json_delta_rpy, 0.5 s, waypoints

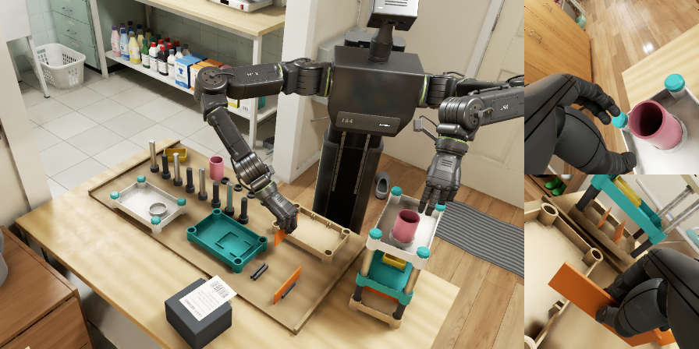R 483 -208 928, 7 13 -99, 43 89 15, 0, tips 13 32 104, 20 42 106, 5 42 105, -8 34 49, -17 33 44. L 607 84 1181, 0 0 -100, -97 26 0, 40, tips 13 -13 104, 20 -65 105, 5 -66 106, -9 -34 56, -18 -33 50. Base. Camera 1388 -206 1796, -79 -7 -61, -13 99 6

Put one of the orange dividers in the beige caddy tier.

{"right": {"position": {"x": -76.1, "y": 44.0, "z": -10.5}, "rotation": {"roll": 0.3, "pitch": 0.4, "yaw": 0.2}, "thumb": {"thumb_x": 6.9, "thumb_y": 38.5, "thumb_z": -27.1}, "index": {"index_x": -7.7, "index_y": -22.9, "index_z": -13.0}, "middle": {"middle_x": -1.8, "middle_y": -19.0, "middle_z": -13.7}, "ring": {"ring_x": -0.5, "ring_y": 1.4, "ring_z": -2.0}, "little": {"little_x": -0.1, "little_y": 1.5, "little_z": -1.2}}, "left": {"position": {"x": 0.1, "y": -0.1, "z": -0.3}, "thumb": {"thumb_x": 0.1, "thumb_y": 0.6, "thumb_z": 0.0}, "index": {"index_x": 0.2, "index_y": -0.5, "index_z": 0.0}, "middle": {"middle_x": 0.0, "middle_y": 0.4, "middle_z": -0.1}, "ring": {"ring_x": 0.0, "ring_y": -0.8, "ring_z": -0.7}, "little": {"little_x": 0.2, "little_y": 0.0, "little_z": 0.1}}}
